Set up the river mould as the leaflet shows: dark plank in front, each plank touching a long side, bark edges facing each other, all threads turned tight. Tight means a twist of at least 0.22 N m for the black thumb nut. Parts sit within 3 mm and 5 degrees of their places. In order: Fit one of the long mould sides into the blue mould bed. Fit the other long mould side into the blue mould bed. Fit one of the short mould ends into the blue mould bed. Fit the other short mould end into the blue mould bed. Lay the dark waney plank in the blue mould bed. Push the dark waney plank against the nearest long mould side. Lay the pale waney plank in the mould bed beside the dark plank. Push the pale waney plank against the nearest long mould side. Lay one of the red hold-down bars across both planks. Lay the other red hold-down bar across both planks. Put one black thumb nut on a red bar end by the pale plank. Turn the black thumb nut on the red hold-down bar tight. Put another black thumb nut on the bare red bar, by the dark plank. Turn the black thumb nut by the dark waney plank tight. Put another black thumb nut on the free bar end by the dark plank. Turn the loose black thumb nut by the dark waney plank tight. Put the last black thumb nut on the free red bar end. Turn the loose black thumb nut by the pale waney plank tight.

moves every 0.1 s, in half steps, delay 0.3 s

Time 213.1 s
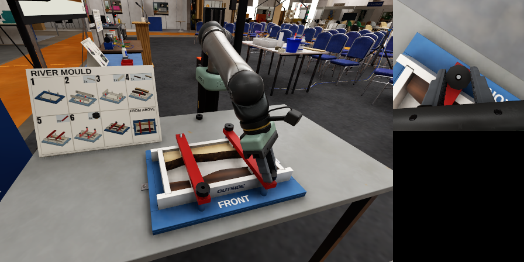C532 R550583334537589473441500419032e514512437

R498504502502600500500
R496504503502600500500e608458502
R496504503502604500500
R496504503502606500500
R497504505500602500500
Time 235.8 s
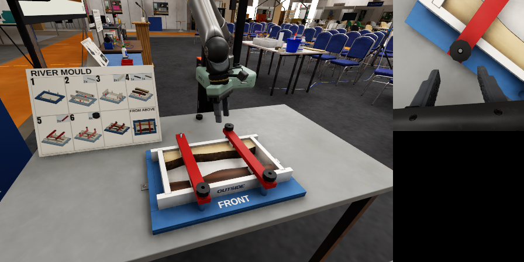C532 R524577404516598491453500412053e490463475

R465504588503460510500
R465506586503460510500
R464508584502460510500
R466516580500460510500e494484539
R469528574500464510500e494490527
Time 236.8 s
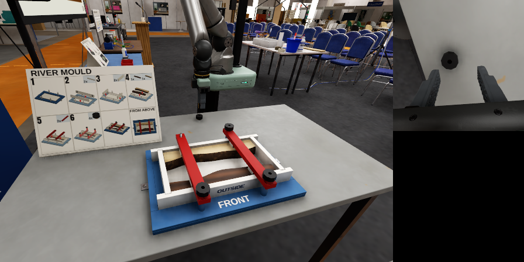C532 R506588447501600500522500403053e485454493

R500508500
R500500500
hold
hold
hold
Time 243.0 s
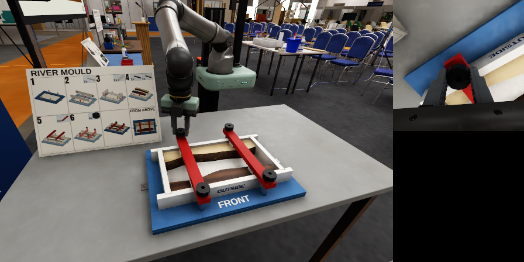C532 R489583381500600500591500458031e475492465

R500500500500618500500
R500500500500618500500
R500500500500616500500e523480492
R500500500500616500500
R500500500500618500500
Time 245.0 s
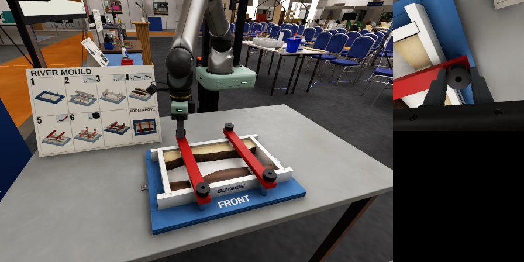C532 R489583381500600500520500598031e508474454

R500500500500618500500e531504489
R500500500500616500500
R500500500500614500500
R500502500500604500500
R500502500500594500500e552514482
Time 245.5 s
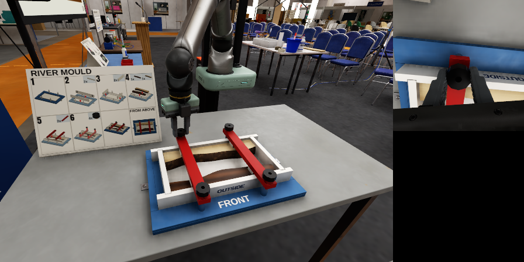C532 R489583381500600500597500525031e518475451

R500502500500574500500e565522478
R500500500500538500500
R500500500500492500522
R500500500500438500500
R500502500500398500500
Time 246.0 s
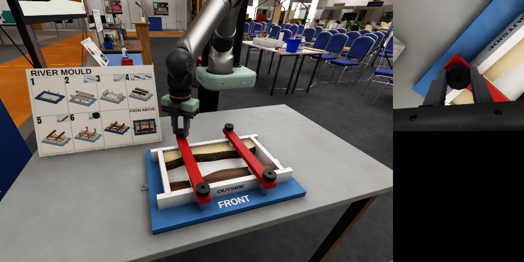C532 R489583381500600500588500452031e530478447

R500500500500382500500
R500498500500382500500
R500500500500384500500
R500502500500382500500
R500500500500382500500
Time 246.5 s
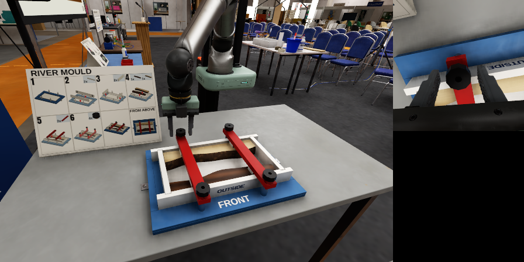C532 R489583381500600500593500538053e524476449

R500498500500384498500
R500500500500382498500
R500500500500382500500
R502500502500384500500
R500500502500384500500e459502512
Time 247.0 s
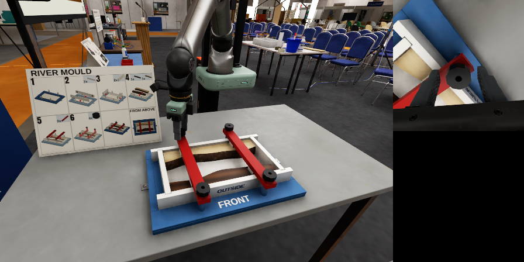C532 R489584381500600500506500600053e514474452

R498500500500382500500
R500500500500382500500
R500500500500382500500
R500502500500384500500
R500500500500384500500
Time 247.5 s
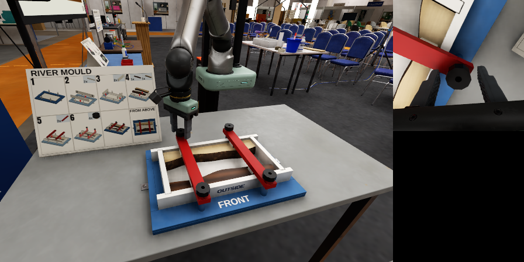C532 R489583381500600500413500549053e504475455

R500500500500382500500e461512512
R498500500500382500500
R498502500500384500500
R502500500500384500500
R500500500500382500500
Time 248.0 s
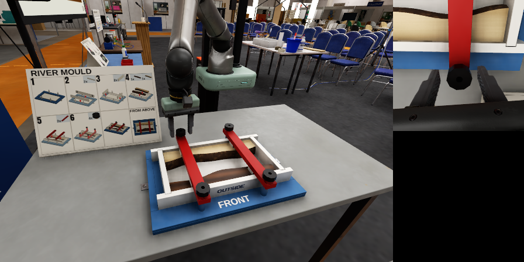C532 R488584382500600500418500443053e494478459

R498500498500382500500e463520512
R500500500500382500500
R500500500500382500500
R502500500500384500500
R500502500500384500500
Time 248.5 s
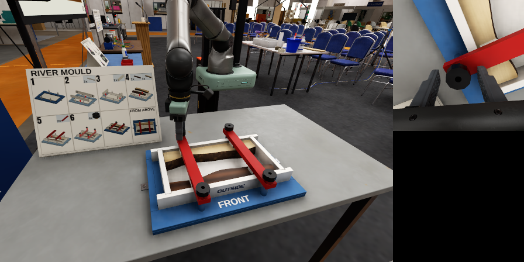C532 R488584381500600500516500401053e485482461

R500500500500402500500
R500500500500448498500
hold
R500500500500498500500
hold
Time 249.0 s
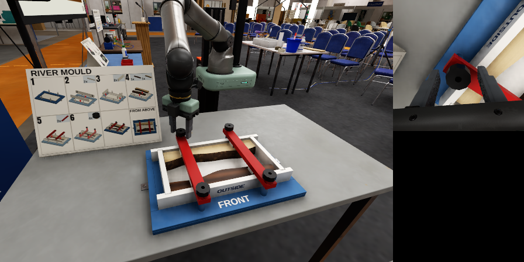C532 R489583381500600500587500451053e480487463

hold
R500500500500552500460e506494499
R500500500500600500460
R500500500500616500460
R500500500500618500490
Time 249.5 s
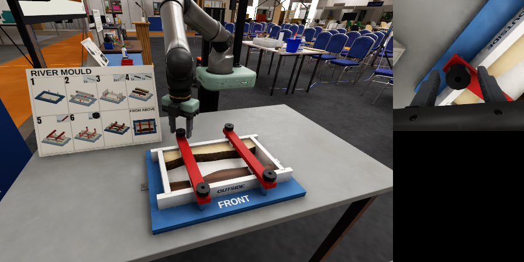C532 R489584381500600500579500439044e480486463

R500500500500618500490
R500500500500618500490e527482492
R500500500500618500500
R500500500500616500500
R500500500500616500500
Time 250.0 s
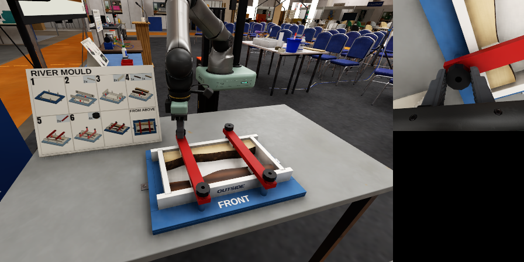C532 R489584381500600500480500402033e488481460

R500500500500618500500
R500500500500618500500
R500500500500616500500e529492492
R500500500500618500500
R500500500500618500500
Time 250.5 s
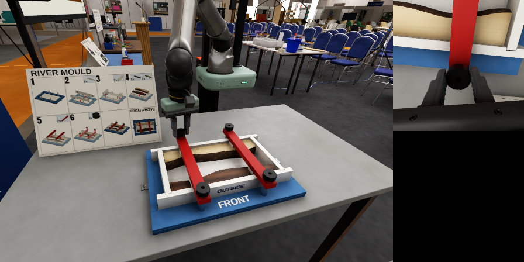C532 R489584381500600500403500476033e498476457

R500500500500618500500
R500500500500616500500
R500500500500616500500
R500500500500618500500
R500500500500618500500e531500489
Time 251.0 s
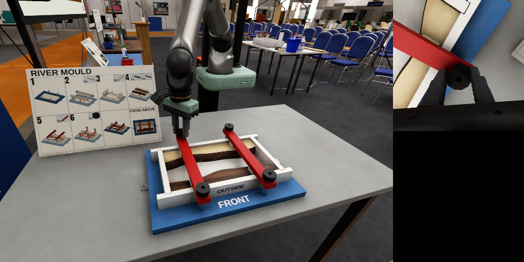C532 R489584381500600500436500577033e508475454

R500500500500618500500
R500500500500618500500
R500500500500616500500
R500500500500616500500
R500500500500618500500
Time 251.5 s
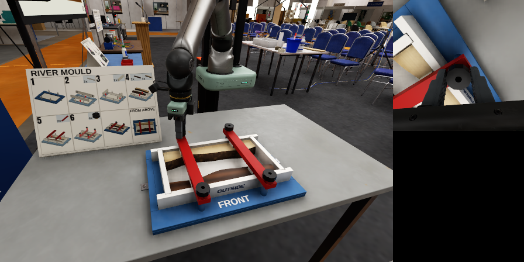C532 R489584381500600500542500591033e517475451

R500500500500618500500
R500500500500616500500
R500500500500616500500e529510492
R500502500500610500500e537516488
R500500500500568500500
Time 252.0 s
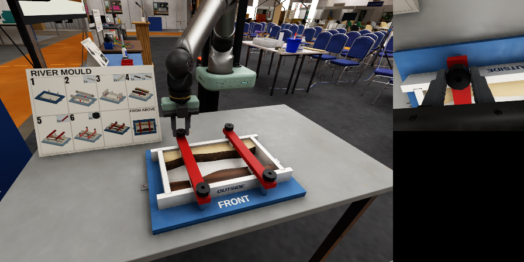C532 R489584381500600500600500502033e527477448

R500500500500514500520
R500500500500454500500
R500500500500406500500
R500500500500386500500
R500500500500382500500
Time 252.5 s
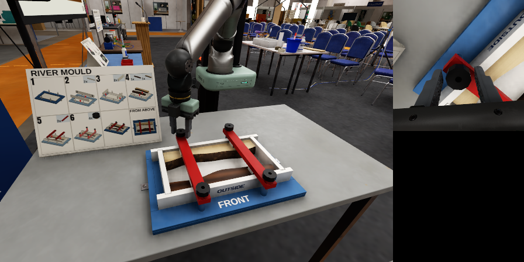C532 R489584381500600500594500466053e531479446

R502500500500382500500
R500500500500382500500
R500500500500382498500
R500500500500382498500
R500500500500384500500
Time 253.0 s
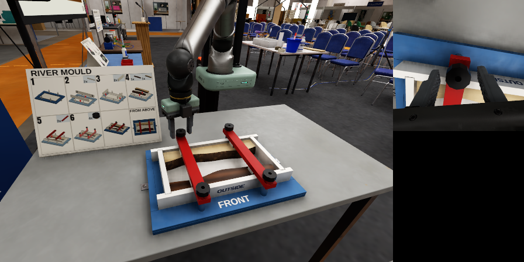C532 R489584381499600500572500569053e523476449

R500500500500384500500
R500500500500382500500
R498500502500382500500
R500500502500384500500
R500500500500384500500
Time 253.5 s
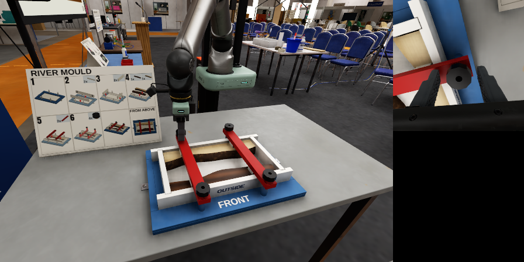C532 R489584381500600500469500595053e513475452

R500500500500382500500
R500502500500382500500e457508513
R500502500502384500500
R498500500502384500500
R500498500500384500500
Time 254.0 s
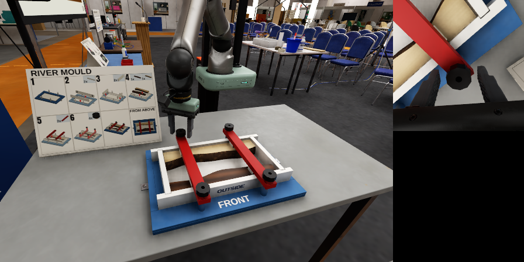C532 R489584381500600500401500513053e503475456

R500500502500382500500
R500500500500382500500
R500500498500384500500
R500500500500384500500
R500502500500382500500e461520512
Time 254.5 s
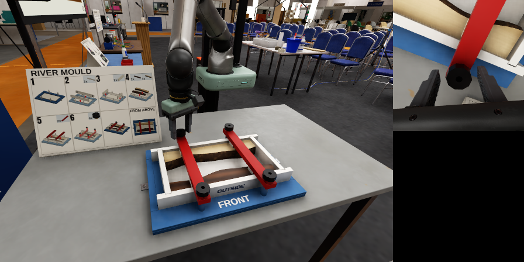C532 R489584382500600500445500416053e494478459

R500500498500382500500
R498500500500384500500
R500500500500382498500
R500500500500390498500
R500500498500432500500
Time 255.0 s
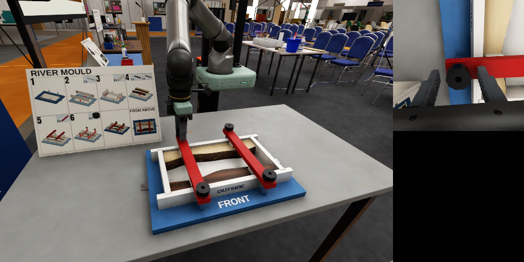C532 R489584381499600500551500414053e485483461

hold
hold
hold
R500500502500550500460
R500500502500600500460e519484495
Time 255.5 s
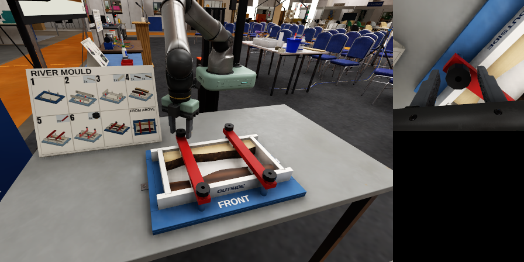C532 R489584381500600500587500452053e482486462

R500500500500616500460
R500500500500616500490
R500500500500618500490
R500500500500618500490
R500500502500618500500
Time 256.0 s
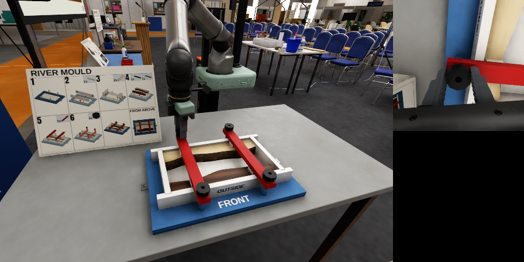C532 R489584381500600500525500403033e487482461

R500500502500618500500
R500500502500618500500e529486492
R500500502500616500500
R500500502500616500500
R500500502500618500500
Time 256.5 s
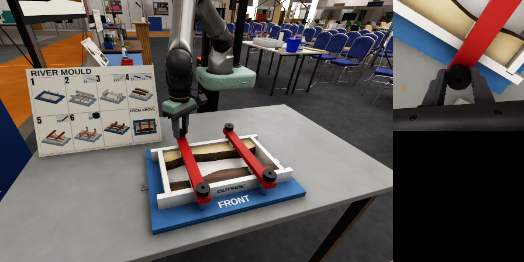C532 R489584381500600500423500436033e496477458

R500500502502618500500
R500500502502616500500
R500500502502616500500
R500500502500618500500e531498489
R502500502500618500500
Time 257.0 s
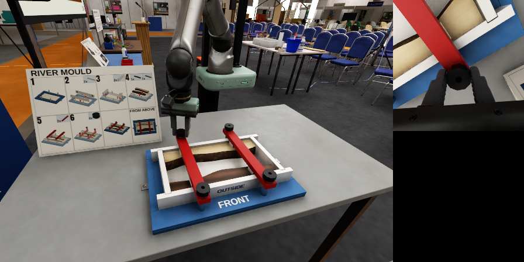C532 R489584381500600500409500541033e506475455

R502500502500618500500
R502500502500616500500
R502500502500616500500
R502500502500618498500
R502500500500618498500
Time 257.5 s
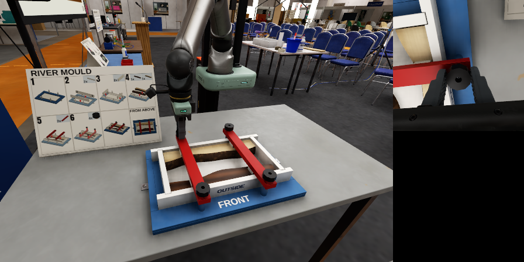C532 R489584381500600500498500600033e516475452

R502500500500616500500
R500500500500616500500e531508489
R500500500500618500500
R500500500500618500500
R500500500500618500500
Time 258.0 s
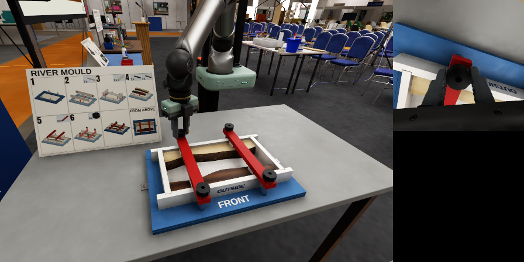C532 R489584381500600500589500546033e525477448

R500500500500608500500
R500500500500566500500
R500500500500516500520
R500500500500454500500
R500500500500406500500
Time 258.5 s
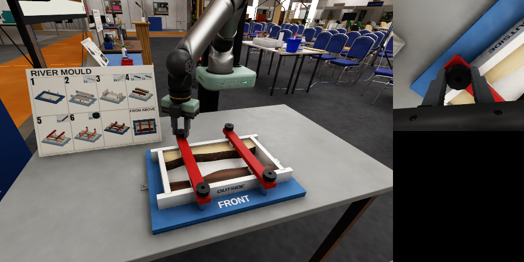C532 R489584381500600500588500453033e534480446

R500500500500386500500
R500500500500382500500
R500500500500382500500
R500500500500382500500
R502500502500384500500
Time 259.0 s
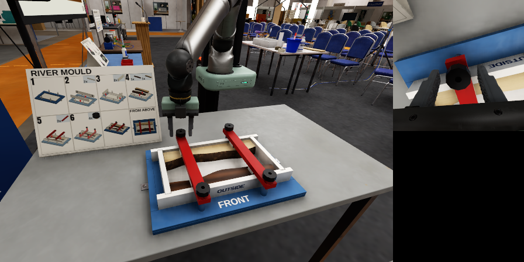C532 R489584381500600500595500531053e527477448

R502500500500384500500
R500500500500384500500
R498500500500382500500
R500500502500382500500
R500500500500384500500
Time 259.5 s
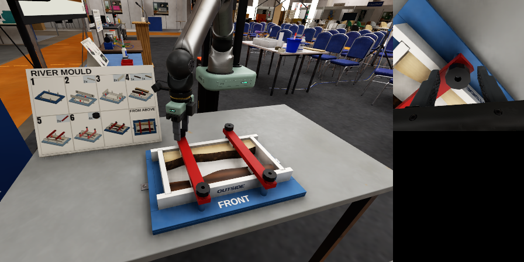C532 R489584381500600499514501599053e518475451

R500500500500384500500
R500500500500384500500
R500500502500382500500
R500502500500382502500
R498502500500384502500e459508512
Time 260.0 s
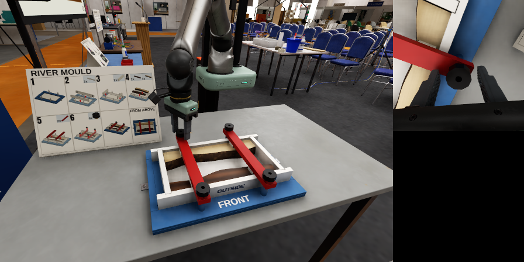C532 R489584382500600499417500556053e509474454

R500500500502384500500
R498498500500384500500
R500500500500384500500
R500500500500384500500
R500500500500382500500
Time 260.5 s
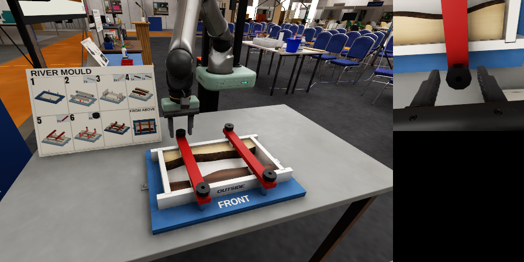C532 R489584382500600500414500449053e498476457

R500500500500382500500
R500502500500382500500
R500500498500384500500
R500500498500384500500
R500500500500384500500e465524511
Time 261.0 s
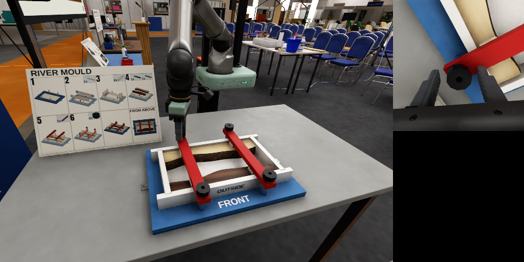C532 R489584382500600500508500400053e489480460

R500500500500384500500
R500500500500382500500
R502500500500390500500
R500502500500432500500
hold
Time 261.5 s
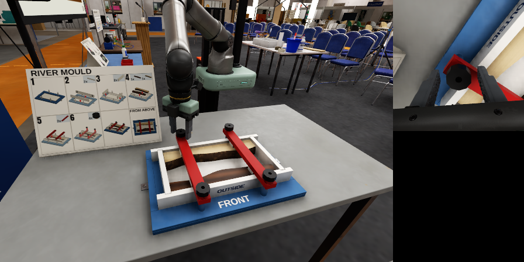C532 R489584381500600500593500464053e481486462

R500500500
hold
R500500500500500500460
R500500500500500500460
R500500500500500500463
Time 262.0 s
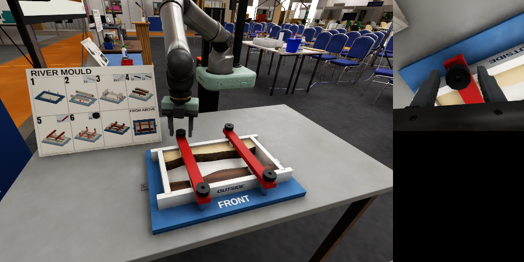C532 R489584381500600500600500493053e480487463

hold
R500500500500508498500
R500500500500548498500
R500500500500590500500
R500500500500608500500e519482495
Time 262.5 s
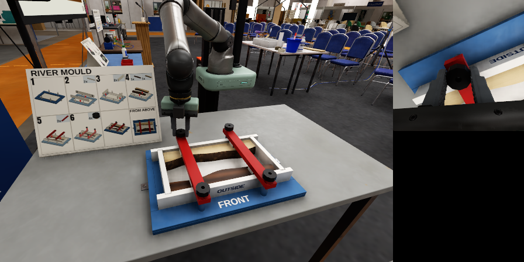C532 R489584381500600500600500491032e480487463

R500500500500610500500
R500500500500612500500
R500500500500612500500
R500500502500612500500
R500500502500612500500
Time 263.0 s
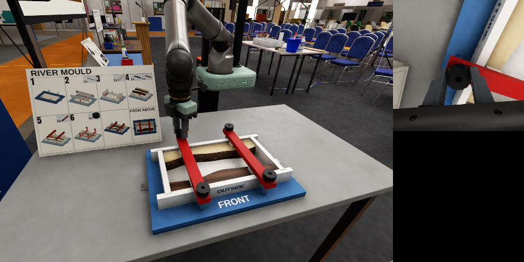C532 R489584381500600500549500413032e486482461

R500500502500612500500
R500500502500612500500
R500500502502610500500e527490492
R500500502502610500500
R500500502502612500500
